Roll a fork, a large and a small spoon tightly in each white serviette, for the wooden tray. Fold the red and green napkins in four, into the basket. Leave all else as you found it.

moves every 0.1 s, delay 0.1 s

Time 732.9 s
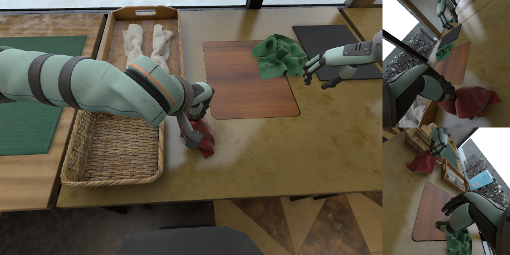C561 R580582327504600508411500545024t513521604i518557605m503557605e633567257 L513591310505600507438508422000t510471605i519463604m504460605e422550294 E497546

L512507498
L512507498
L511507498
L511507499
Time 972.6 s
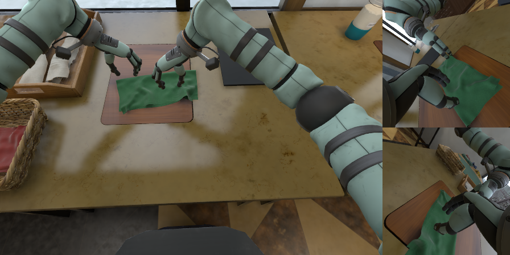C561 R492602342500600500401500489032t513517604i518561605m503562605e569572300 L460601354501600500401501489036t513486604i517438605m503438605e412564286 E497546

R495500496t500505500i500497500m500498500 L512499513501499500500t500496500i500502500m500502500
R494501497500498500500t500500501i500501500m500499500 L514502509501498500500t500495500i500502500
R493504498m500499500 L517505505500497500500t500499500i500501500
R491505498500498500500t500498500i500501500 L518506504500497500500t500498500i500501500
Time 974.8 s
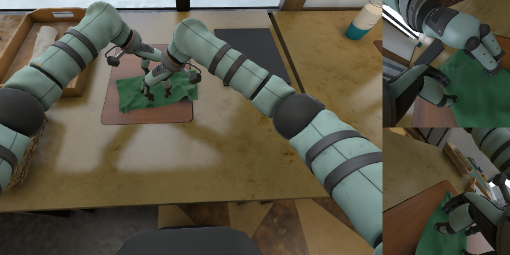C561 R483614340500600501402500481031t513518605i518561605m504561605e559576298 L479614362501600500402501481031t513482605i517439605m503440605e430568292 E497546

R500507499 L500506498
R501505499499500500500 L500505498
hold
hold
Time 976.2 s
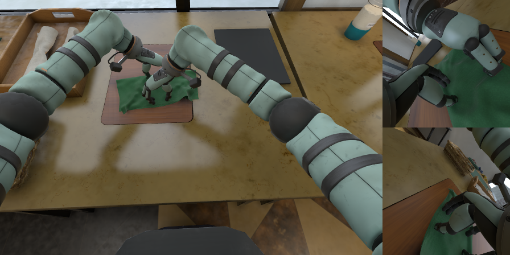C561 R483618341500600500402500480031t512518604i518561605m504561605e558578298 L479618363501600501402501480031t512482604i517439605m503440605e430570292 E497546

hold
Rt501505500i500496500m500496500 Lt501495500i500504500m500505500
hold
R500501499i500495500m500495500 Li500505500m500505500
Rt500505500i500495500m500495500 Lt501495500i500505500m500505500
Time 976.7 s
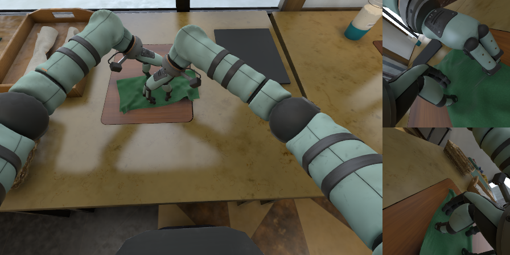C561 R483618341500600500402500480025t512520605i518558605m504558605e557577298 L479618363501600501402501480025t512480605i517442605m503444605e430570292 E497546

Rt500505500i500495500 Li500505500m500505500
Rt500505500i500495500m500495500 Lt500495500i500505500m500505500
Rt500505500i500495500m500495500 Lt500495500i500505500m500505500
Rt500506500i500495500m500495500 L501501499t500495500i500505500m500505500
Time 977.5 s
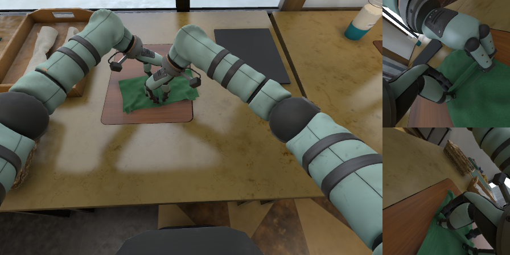C561 R483617341500600500402500480006t512528605i518547606m504546605e557577298 L479617363501600501402501480008t512474605i517453606m503454606e431570292 E497546

Rt500502499i500492498m500495500 Lt500498499i500507499m500507499
Rm500494499 L500502499t500495499m500503499
Rt501504499i500496499 Lt501487497i500507498m501504498
Rt501509498i499498499m500499499 Lt501482495i499509497m501505497
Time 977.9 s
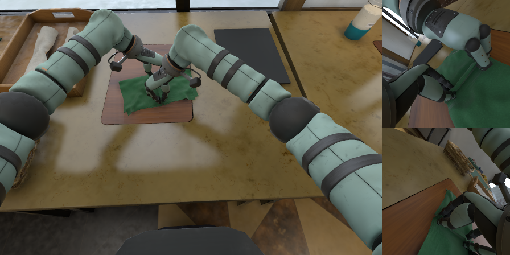C561 R482618341500600500402500480001t512528605i518541605m504542606e557577298 L479617363501600501402501480005t512475606i518457606m503457606e430570292 E497546

Rt502515496i499495498m500498498 Lt502479493i499510496m501506497
Rt502519494i498492496m500496497 Lt501480493i499509496
R501502499 L500502498
Ri499491496
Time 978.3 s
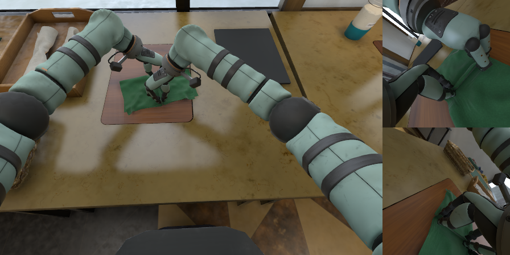C561 R482618341500600500402500480000t511530605i517542605m503543606e557577298 L479617363501600501402501480000t514470605i519458605m504459605e430570292 E497546

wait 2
Lt500483494
R500501499
L500503499
hold
R501502499 L500502498
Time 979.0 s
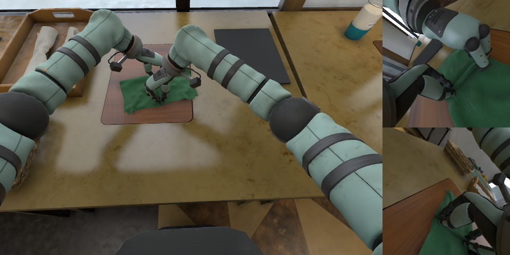C561 R483618341500600500402500480000t511530605i518542605m503543605e557577298 L479617363501600501402501480000t514470605i519458605m504458605e431570292 E497546

hold
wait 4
R500499499 L500499498
R500497500 L499497498
R500494500501500500500 L499494498
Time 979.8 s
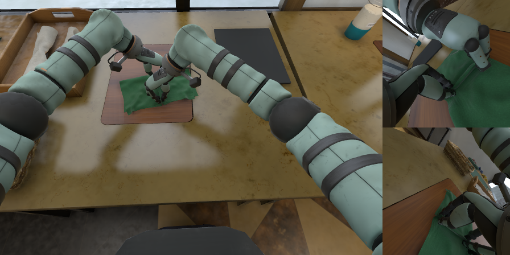C561 R483617340500600499402500480000t511531605i518542605m503543605e558577298 L479617362501600501402501480000t514470605i519458606m504458605e430570292 E497546

R501491499 L500492498499501499500
R501488498 L500489498
R501487498 L501486498500500500500
R500486499 L501485498
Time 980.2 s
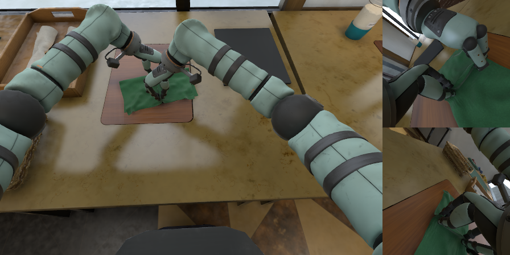C561 R483613340500600501402500480000t511531605i518542605m503543605e559576299 L479613362502600500402502481000t514470605i519458606m504458605e429568292 E497546

R500487499 L500487498
R501492498 L500491498
R501496499
hold
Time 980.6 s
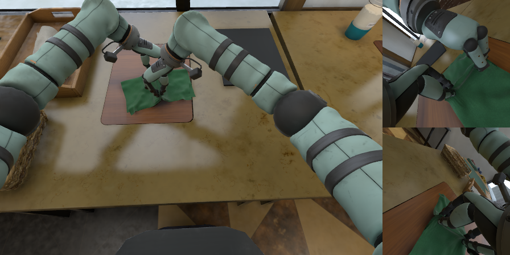C561 R483610340500600500402500480000t511531605i518542605m503543605e559574299 L479610362502600500402501481000t514470605i519458606m504458605e428567292 E497546

hold
R500491498 L501491498
R501483498 L501483498
R501481498 L501480498
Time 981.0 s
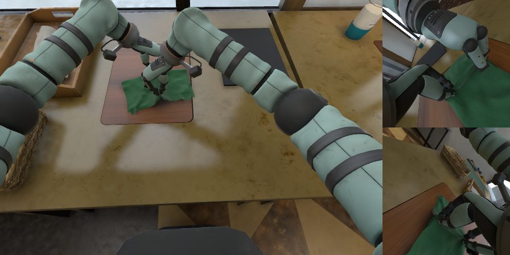C561 R483606340500600500402500480000t512531605i518542605m503543605e559572300 L479606362501600500402501481000t514470605i519458606m504458605e428566292 E497546

R501481498 L501480499
R501480499499501500500 L501480499
R501480498 L501480498
R500480498 L501479498500501501500
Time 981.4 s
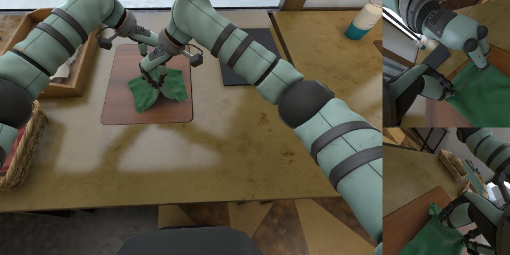C561 R483598340500600500402500481000t511531605i518542605m503543605e560569301 L479598362502600500402501481000t514470605i519458606m504458605e427562293 E497546

R500479497500501500500 L501479497
R501478497 L501478497500501500500
R501478497500502500500 L501478497500502500500
R501478497500502500500 L501478497500502501500
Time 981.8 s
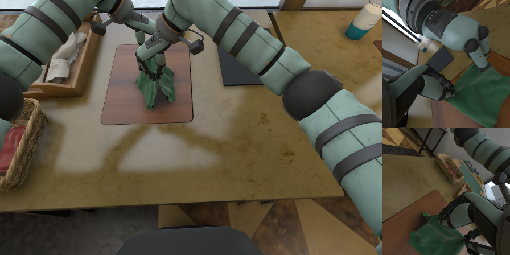C561 R483589339500600500401500483000t511531605i518542605m503543605e561564303 L479589361501600500401501483000t514470605i519458606m504458605e427557294 E497546

R502479497500502500500 L502478496500502501500
R504482493500503500500 L506482493500503500500
R507486489500504500500 L510485489500504500500
R509487488500504500500 L512487488500504500500
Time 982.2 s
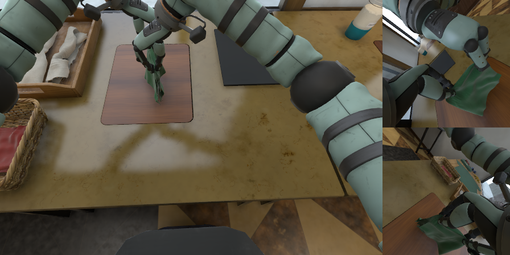C561 R484582337500600500401500488000t511531605i518542605m503543605e564561304 L482582359500600500401500487000t514470605i519458606m504458605e427553295 E497546

R510487488500504500500 L512488488500504500500
R510488488500504500500 L512488487500505500500
R510489487499504500500 L512488487500504500500
R511491486499503500500 L513491486500503500500
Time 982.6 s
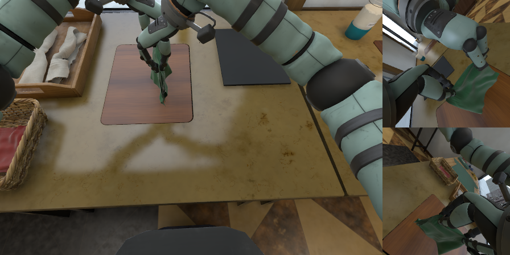C561 R488577332500600500400500494000t511531605i518542605m503543605e571560304 L487577354500600500400500494000t514470605i519458606m504458605e427552295 E497546

R513494485 L514494484
R514496484 L515496483
R515497484 L515496484
R515497483 L514496484
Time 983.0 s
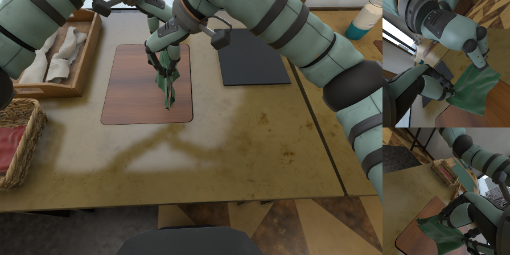C561 R494576326500600500400500495000t511531605i518542605m503543605e579560303 L493576348500600500400500495000t514470605i519458606m504458605e426552295 E497546

R514496483 L514497483
R514496484 L514497483e500499500
R514496484 L514496484
R514496484 L514496484
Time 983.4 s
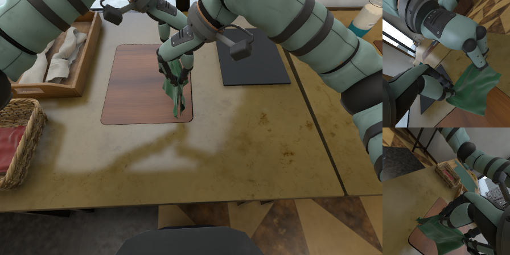C561 R501575319500600500400500495000t511531605i518542605m503543605e586560301 L499575341500600500400500495000t514470605i519458606m504458605e426552295 E497546

R513497485 L513497485
R508498490 L508497490
R503498496
hold
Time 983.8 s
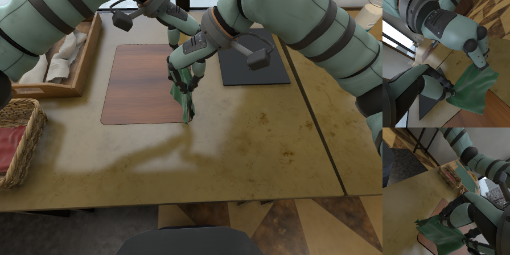C561 R504574315500600500400500495000t511531605i518542605m503543605e591560300 L503574337500600500400500495000t514470605i519458606m504458605e426552295 E497546

hold
hold
hold
hold
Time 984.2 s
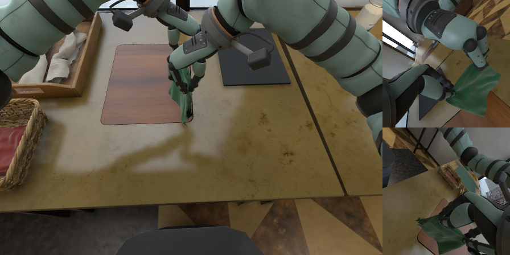C561 R504574315500600500400500495000t511531605i518542605m503543605e591560300 L503574337500600500400500495000t514470605i519458606m504458605e426552295 E497546

R499499499
hold
hold
R500498499
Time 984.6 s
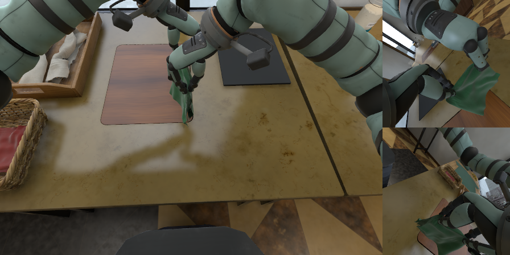C561 R504574315500600500400500495000t511531605i518542605m503543605e590560300 L503574337500600500400500495000t514470605i519458606m504458605e426552295 E497546

hold
hold
hold
hold
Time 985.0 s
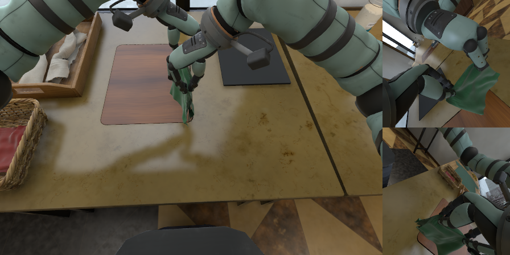C561 R504574315500600500400500495000t511531605i518542605m503543605e590560300 L503574337500600500400500495000t514470605i519458606m504458605e426552295 E497546

hold
hold
hold
B499502500
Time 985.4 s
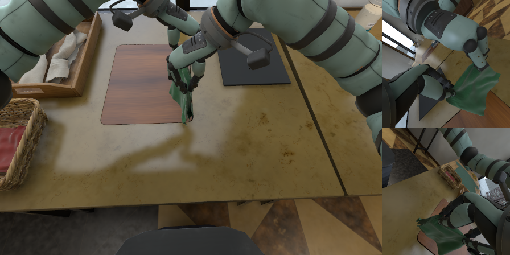C561 R504574315500600500400500495000t511531605i518542605m503543605e590560300 L503574337500600500400500495000t514470605i519458606m504458605e426552295 E497546

B497510500
L498498499 B495520499
R495498498 B492530499
B489540500
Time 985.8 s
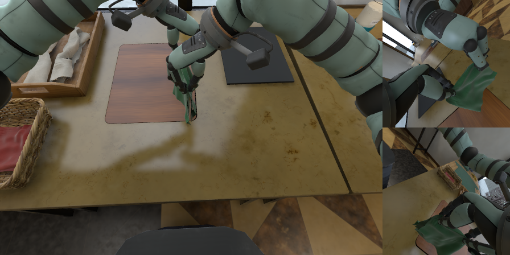C561 R503574315500600499400500495000t511531605i518542605m503543605e589560300 L502574337499600500400499495000t514470605i519458606m504458605e424552294 E497546

B487548499
B486554499
B484559499
B483562499
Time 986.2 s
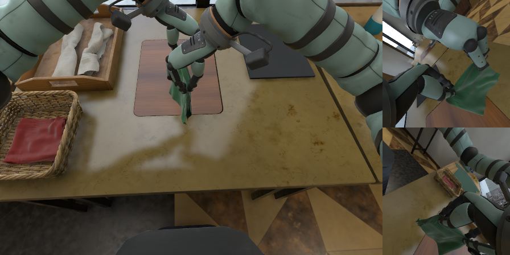C561 R504574315500600500400500495000t511531605i518542605m503543605e590560300 L503574337500600500400500495000t514470605i519458606m504458605e425552295 E497546

B483564499
B483563499
B483561499
B484557499
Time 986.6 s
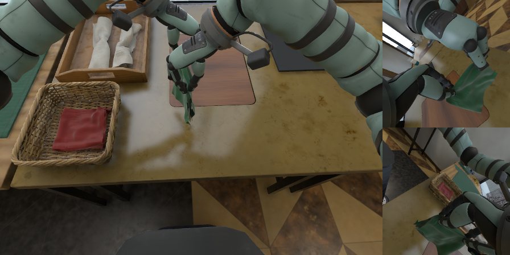C561 R504574315500600500400500495000t511531605i518542605m503543605e591560300 L503574337500600500400500495000t514470605i519458606m504458605e426552295 E497546

B486551499
B488543499
B491534500
B494525500
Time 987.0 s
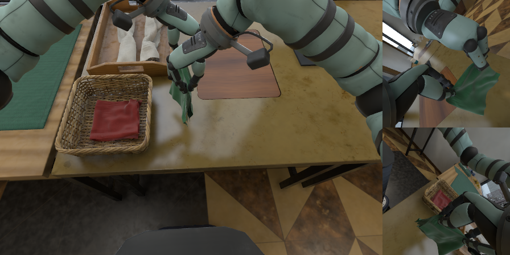C561 R505574316501600500400500495000t511531605i518542605m503543605e592560300 L503574338500600500400500495000t514470605i519458606m504458605e427552295 E497546

B496515500
hold
hold
hold
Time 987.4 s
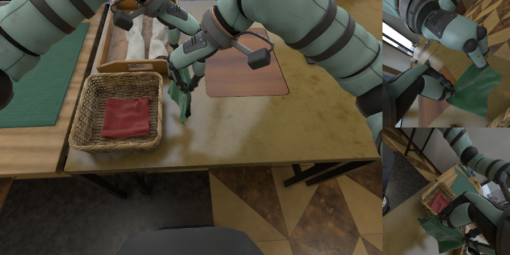C561 R504574315500600500400500495000t511531605i518542605m503543605e591560300 L503574337500600500400500495000t514470605i519458606m504458605e427552295 E497546

hold
hold
hold
hold
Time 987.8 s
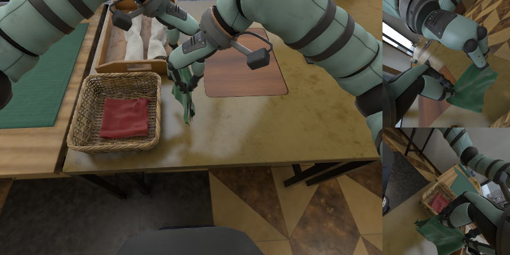C561 R504574315500600500400500495000t511531605i518542605m503543605e591560300 L503574337500600500400500495000t514470605i519458606m504458605e426552295 E497546

hold
hold
hold
hold
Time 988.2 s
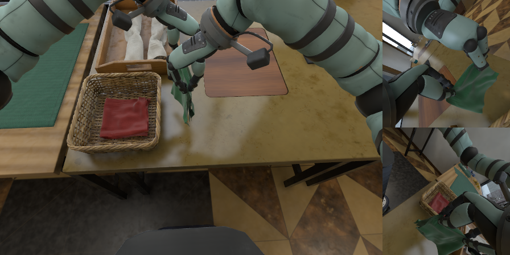C561 R504574315500600500400500495000t511531605i518542605m503543605e590560300 L503574337500600500400500495000t514470605i519458606m504458605e426552295 E497546

hold
hold
hold
hold
